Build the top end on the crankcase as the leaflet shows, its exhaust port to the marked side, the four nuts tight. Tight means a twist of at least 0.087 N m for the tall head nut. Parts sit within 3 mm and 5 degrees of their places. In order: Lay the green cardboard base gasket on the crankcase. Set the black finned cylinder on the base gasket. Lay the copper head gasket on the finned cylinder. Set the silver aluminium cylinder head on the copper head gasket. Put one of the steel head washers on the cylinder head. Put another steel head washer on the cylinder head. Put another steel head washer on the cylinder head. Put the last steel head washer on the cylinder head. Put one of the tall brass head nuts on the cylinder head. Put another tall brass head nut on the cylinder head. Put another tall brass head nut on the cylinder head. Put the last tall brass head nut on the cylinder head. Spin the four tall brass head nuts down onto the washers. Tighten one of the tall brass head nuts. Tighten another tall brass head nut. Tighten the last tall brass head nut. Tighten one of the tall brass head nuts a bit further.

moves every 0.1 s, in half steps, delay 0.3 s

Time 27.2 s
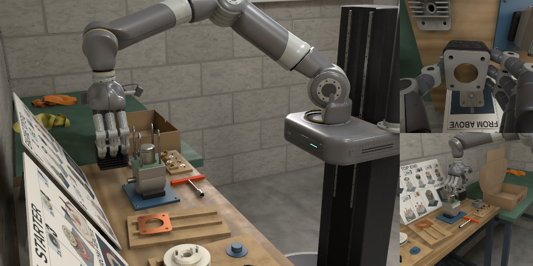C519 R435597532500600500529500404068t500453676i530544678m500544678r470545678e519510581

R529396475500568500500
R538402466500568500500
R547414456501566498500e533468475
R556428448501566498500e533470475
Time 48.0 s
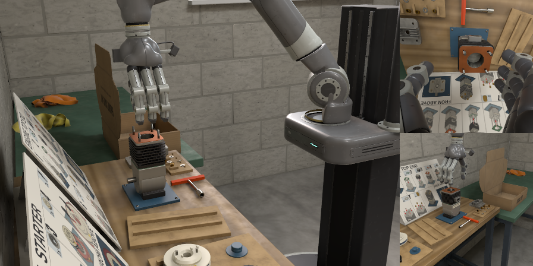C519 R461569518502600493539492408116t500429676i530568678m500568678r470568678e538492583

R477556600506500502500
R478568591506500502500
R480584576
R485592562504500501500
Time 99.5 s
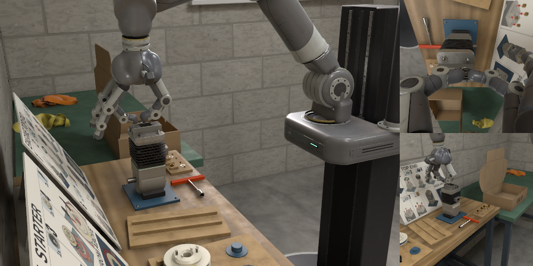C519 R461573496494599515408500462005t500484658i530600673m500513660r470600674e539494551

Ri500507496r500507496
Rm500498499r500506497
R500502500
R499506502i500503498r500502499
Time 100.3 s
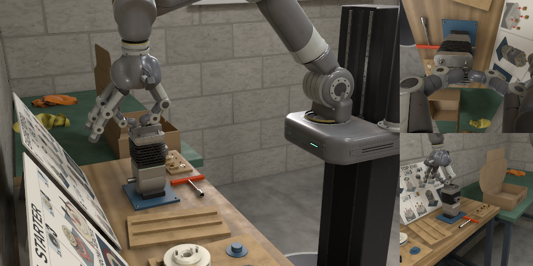C519 R460575496494599515408500461005t500484658i530609668m500513660r470609669e538495551

R500514500
R499510502
R500506500
R500504500
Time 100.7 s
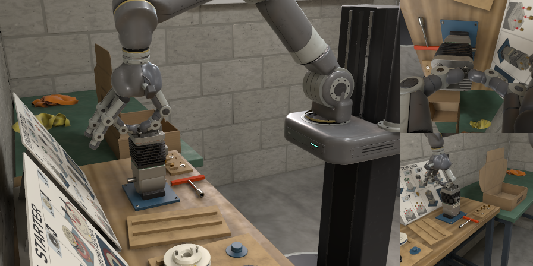C519 R460579496494599516408500461005t500484657i530610668m500512660r470609669e537495551

hold
hold
hold
Rt500501500
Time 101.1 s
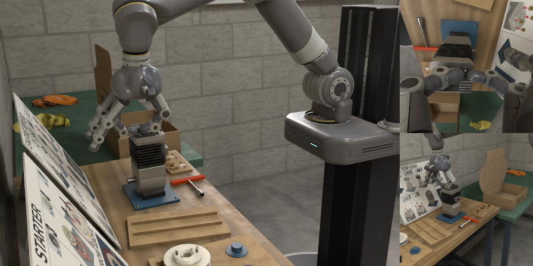C519 R460580496494599516408500461005t500484657i530610668m500512660r470609669e537495551

Rt500501500m500499500
Rt500498500m500502500
Rt500497500m500503500
Rm500503500
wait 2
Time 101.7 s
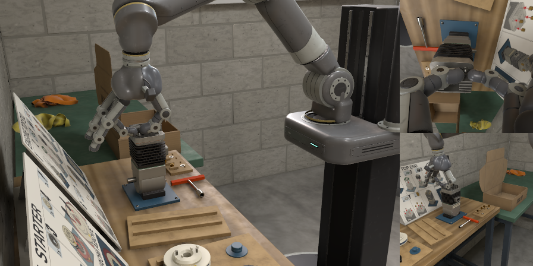C519 R460580496494599516408500461007t500483657i530610668m500514660r470609669e537495551

Rt500499500
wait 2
R500498500
R500494500
R501486504
R505476510499502502500
R511470524496508501500
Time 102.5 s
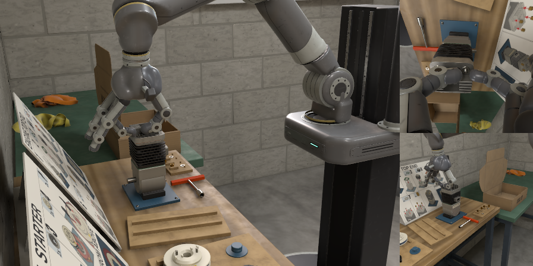C519 R460580496494599516408500461011t500481657i530610668m500515660r470609669e537495551

R520466544494514500500i500505496m500501500r500506496
R530472564491520501500i500510493r500510493
R539482582487526500500i500510493r500511491
R544498593485528500500i500508494r500509493
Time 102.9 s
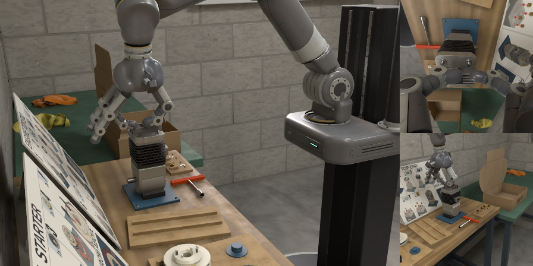C519 R462574500494599514406499465011t500481657i530610668m500516660r470609669e543490555

R543516595488528498500i500505496r500506495
R543534591490524497500i500504497
R541548584490520497500r500501499
R535562574494514498500i500501499r500502498
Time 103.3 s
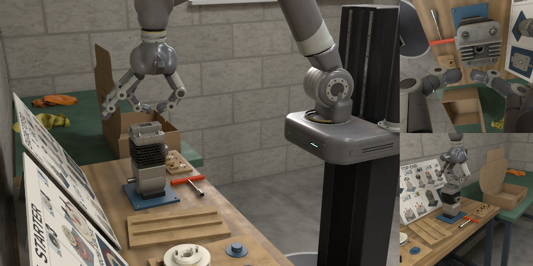C519 R471572519494600506401495484012t500481657i530621660m500516660r470622659e559481567

R530576564496508499500r500503497
R524588551
R519594540i500502498
R514594528i500503497r500504496e467512511
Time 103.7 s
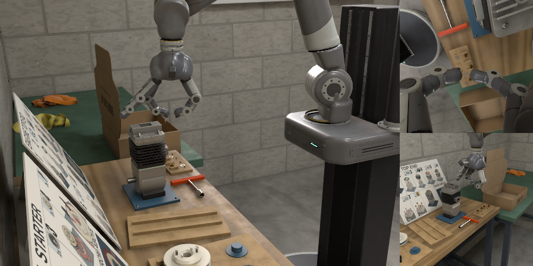C519 R479582535496600500400496497012t500481657i530624658m500516660r470622659e566478570

R509586518e461514511
R505566512
R503544505
R502524501
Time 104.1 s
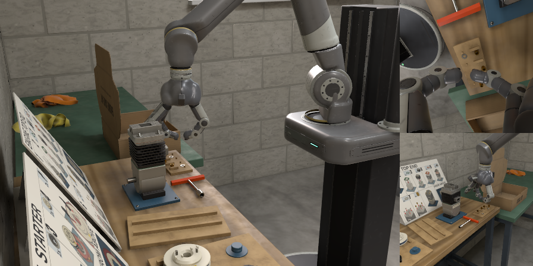C519 R483606544497600500400497499012t500481657i530622659m500516660r470622659e560480573

R500508500
hold
hold
R500506500
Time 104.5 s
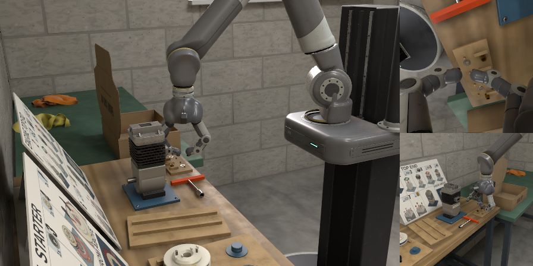C519 R484614546496600500400496499012t500481657i530622659m500516660r470622659e557481573

R500512500
R497520501
R497526501
R500526500
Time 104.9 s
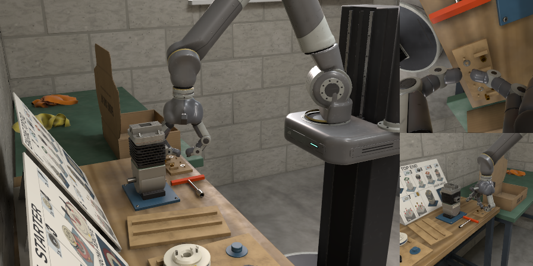C519 R484615546496600500400496499012t500481657i530622659m500516660r470622659e556482573

R500524500
R500514500
R500506500
R500502500
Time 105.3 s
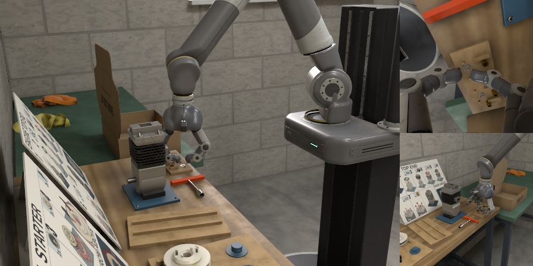C519 R484621546496600500400496499012t500481657i530622659m500516660r470622659e552483573

hold
Rt500500501
hold
Rt500504501i500502498m500496500r500503497
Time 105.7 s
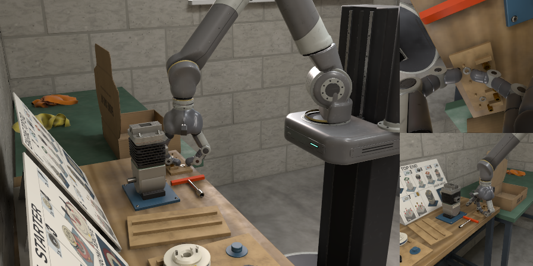C519 R483622546496600500400496499012t500481657i530622659m500516660r470622659e551484573

Rt500505500m500495500
Rm500495500
Rt500499500m500499499r500503497
Rt500501499i500502498m500496497r500502498
Rt500502498i500498502m500494496r500498502
Ri500495504m500495497r500495504
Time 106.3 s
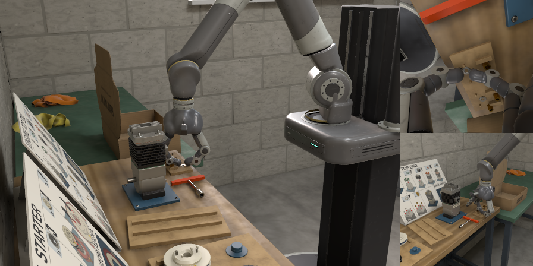C519 R483622546496600500400496499007t500484658i530621660m500514661r470621660e551484573

R500500500i500494505r500494505
R500496500i500494504r500495504
R500486500i500495504r500497502
R500478500
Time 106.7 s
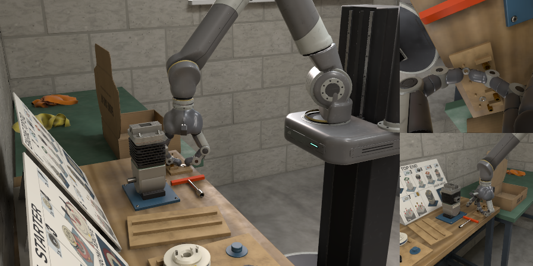C519 R483622546496600500400496499008t500483657i530616664m500514660r470615665e551484573

R500472500i500495503r500498501
R500472500i500498501r500497502
R500478500r500496503
R499484502
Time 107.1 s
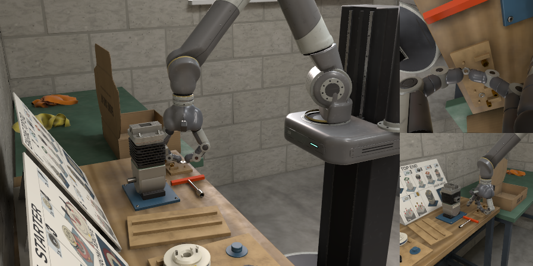C519 R483618546496600500400496499008t500483658i530611668m500514660r470611668e554482573

hold
R500498500r500502498
hold
hold
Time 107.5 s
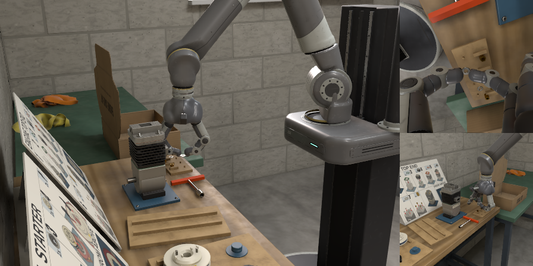C519 R483614546496600500400496499008t500483658i530605672m500514660r470608670e557481573

R500488500r500496502
R499472497500496500500r500494504
R497450495499492497500
R495430490497488497500r500496502
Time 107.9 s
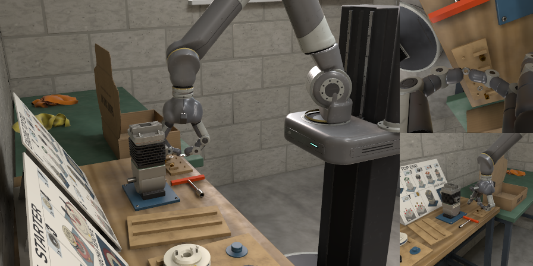C519 R483613546496600500400496499008t500483658i530605672m500514660r470609669e557481573

R489414482497486497500
R484404476497484497500
R481406467495484496500r500498501
R476410457495484494500
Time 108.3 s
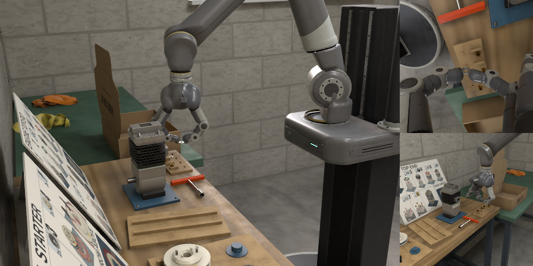C519 R482598543497600498401497490008t500483658i530605672m500514660r470602673e564479573

R469416446495482494500
R465428439495482496500
R463448432495484496500
R460468427495484496500
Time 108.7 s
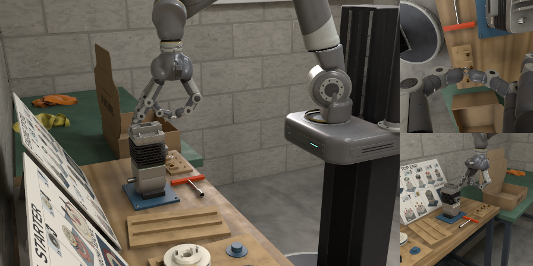C519 R478580536500600495402499479008t500483658i530605672m500514660r470601674e566478572

R462494434494486498500e439526493
R470514449496488499500
R482520469496490499500
R491520481
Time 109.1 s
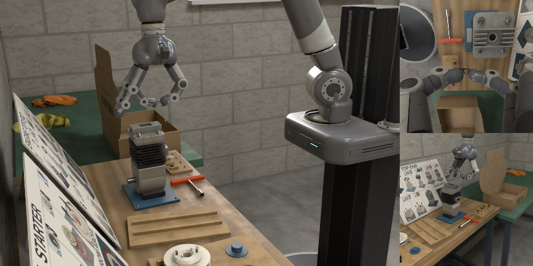C519 R469570519504600491406500465008t500483658i530605672m500514660r470601674e552483570

R498512493497498501500
hold
hold
R500500500
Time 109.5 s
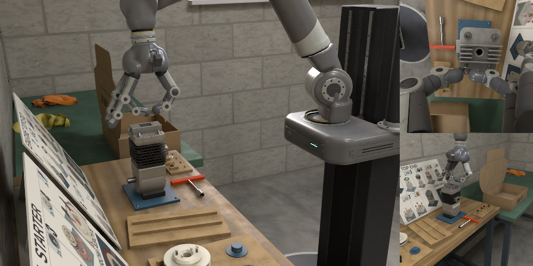C519 R466574514505599489408500461008t500483658i530605672m500514660r470601674e547486569

hold
R500504500
R500508500502500501500
R500514500
R500516500
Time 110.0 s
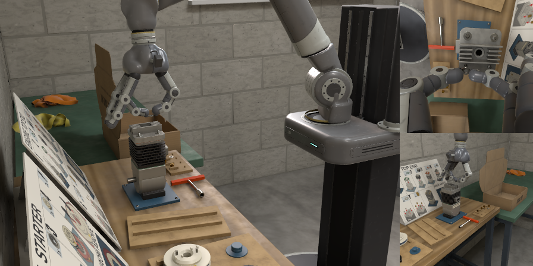C519 R466574514504599489408500461008t500483658i530605672m500514660r470601674e547486569

R500518500
R500518500
R500514500
R500510500
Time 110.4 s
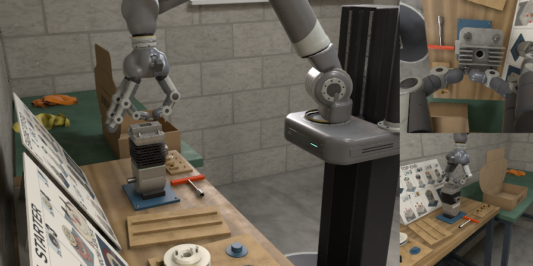C519 R466577514504599490408500461008t500483658i530605672m500514660r470601674e546486569

R500506500
R500504500
hold
hold
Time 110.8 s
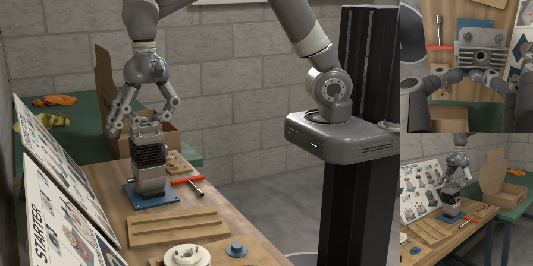C519 R466580514504599490408500461008t500483658i530605672m500514660r470601674e546487569

hold
Rt500501499i500503498m500497499
Rt500500499i500501500m500499500
Rt500498500m500502500
Rt500498500
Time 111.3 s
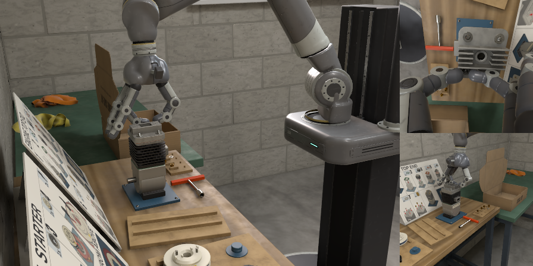C519 R466580514504599490408500461008t500483658i530605672m500514660r470601674e546487569

Ri500503498m500503500r500503498
Ri500511493r500513492
Ri500513491r500516490
Ri500512491r500517488
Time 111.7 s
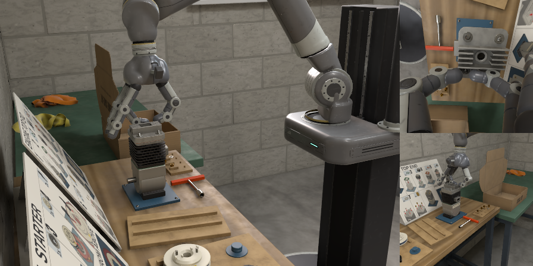C519 R466580514504599490408500461011t500481657i530606671m500515660r470601673e546487569

R500496500i500510492r500512491
R500490500r500508494
R500482508502500501500i500504496
R502472520502502501500r500501499
